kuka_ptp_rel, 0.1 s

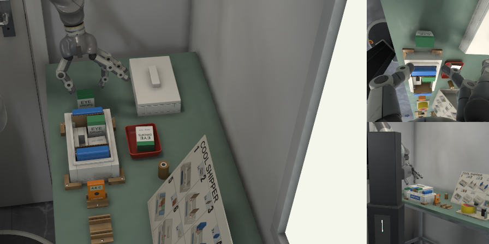R joints -57 44 -53 125 24 42 1, 474 21 152, -3 -25 -97, 86 -50 10, 67, tips 0 -46 176, 30 124 157, 0 44 178, -30 124 157. Torso joints 873. Base. Camera -331 -1225 1394, 51 51 -69, 74 -67 4

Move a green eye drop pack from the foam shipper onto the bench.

PTP_REL {A1 4.38, A2 -2.21, A3 0.16, A4 2.57, A5 4.79, A6 -1.96, A7 -7.86}
GRIP(67.7)
